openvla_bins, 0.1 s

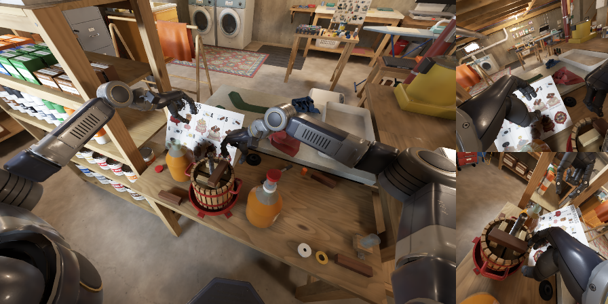R 21 19 633, -8 73 68, -85 -40 34, 47, tips 15 16 125, 24 78 125, 6 78 125, -10 40 66, -22 39 59. L -139 -131 625, 45 52 72, -43 84 -34, 29, tips 15 -25 124, 23 -68 125, 6 -69 125, -10 -40 66, -21 -40 60. Base. Camera 1493, 0 -68 -74

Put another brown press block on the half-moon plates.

150 126 129 128 140 142 127 128 128 128 128 128 128 128 128 128 128 128 128 128 128 128 116 117 138 128 128 128 78 128 128 128 128 128 128 128 128 128 128 128 128 128 128 128 128 128 128
